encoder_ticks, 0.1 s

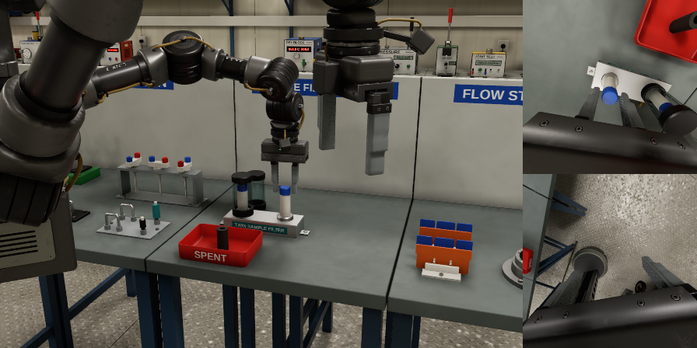R joints -22 147 30 91 -83 51 121, 467 -427 400, 0 0 -100, 0 -100 0, 110. L joints 106 12 -121 61 -73 26 13, 652 209 121, 0 0 -100, -81 59 0, 36. Torso joints 756. Base. Camera 126 -1021 591, 33 89 -31, 93 -36 -2
1798,3716,2385,3078,1107,2625,3420,110,3249,2188,672,2744,1219,2348,2193,36,756,0,0,2048

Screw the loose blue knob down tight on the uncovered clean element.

1798,3717,2385,3077,1107,2626,3418,110,3244,2188,684,2737,1207,2342,2542,36,755,0,0,2048
